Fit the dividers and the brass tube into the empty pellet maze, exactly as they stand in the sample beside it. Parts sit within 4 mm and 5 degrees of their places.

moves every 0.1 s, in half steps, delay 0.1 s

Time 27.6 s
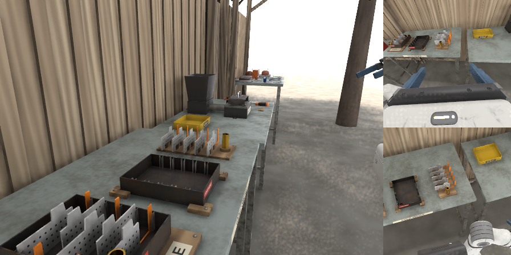C516 R656518486412546509514507599110e670428422

hold
B504500500
B515500500
B527500500
B536500500
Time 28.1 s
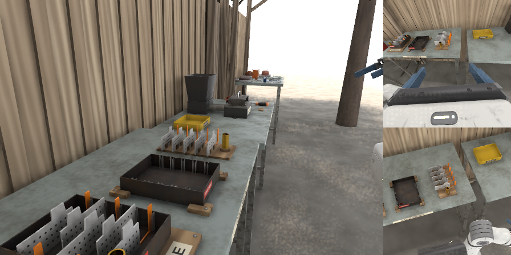C516 R653518487412546509514507599110e668428424

B539500500
B535500500
B525500500
hold
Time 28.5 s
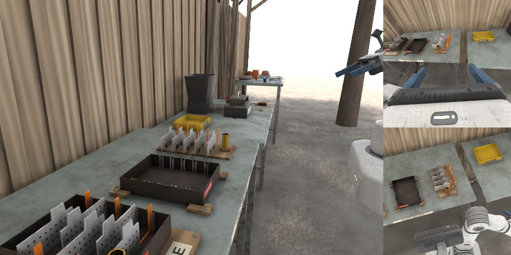C516 R639518494412547509514507599110e655428430

hold
hold
hold
R498500501500500500460
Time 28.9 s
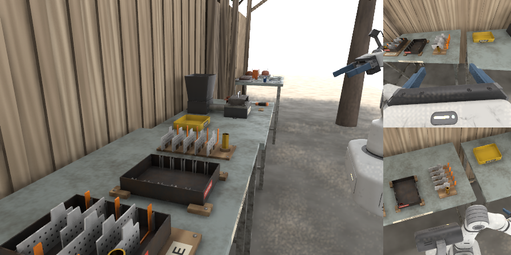C516 R638518495412546509514507599110e652428431

R496500501500500500460
R487500501500500500460
R465500500501498498460
R442500500501496496460
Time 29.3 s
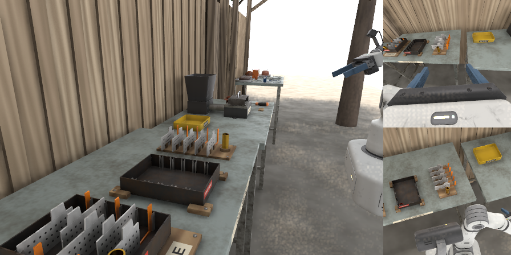C516 R636518495412546509514507599089e652428431

R418500501501496496460
R404502501501496496466
R396502499501496496500
R395500497501494496500
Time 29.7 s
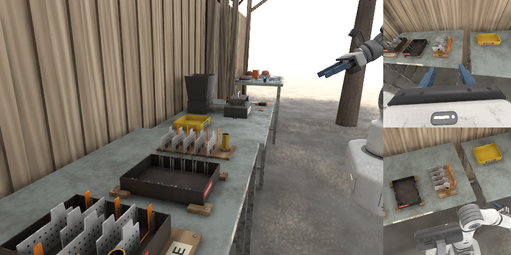C516 R619519495413549507511506599053e648427426

R395500495501494496500
R395500495503496497500
R396500493503496497500
R395502490501496496500
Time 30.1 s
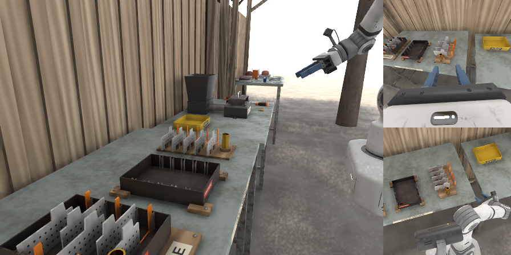C516 R596519494414552504507504600042e647427421

R395512488501496496500
R395524488503496497500
R396546487503494497500
R393564488501494496500
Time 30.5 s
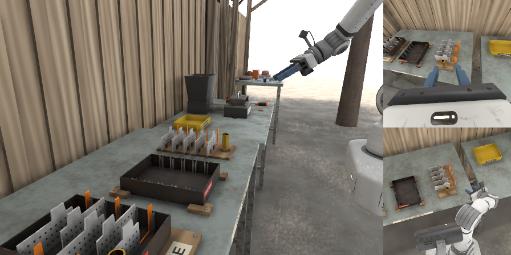C516 R575522491416554502504502600042e647427423

R393578488501496496500
R392584485501496496500
R395586482503496497500
R396584485503496497500
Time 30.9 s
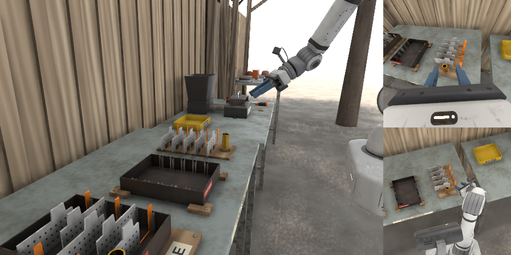C516 R552538487418557499500502600042e636429440

R404584485503496497500
R414582488501496496500
R438578490
R464570496502498499500
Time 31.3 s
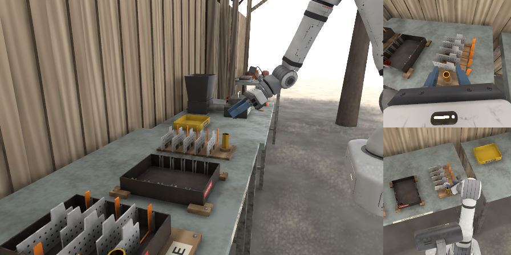C516 R533556484419559497497501600042e616437454

R486554498
R496538501
R500522500
R500510500
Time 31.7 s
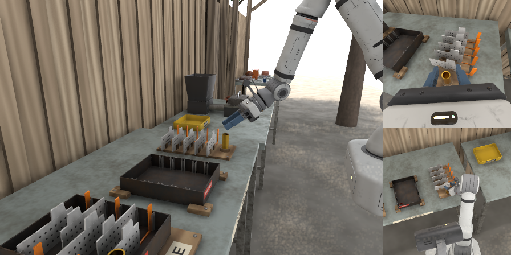C516 R530566484420560497496500600042e605444460

R500502500
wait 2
R501502498
R499508496
R498518493
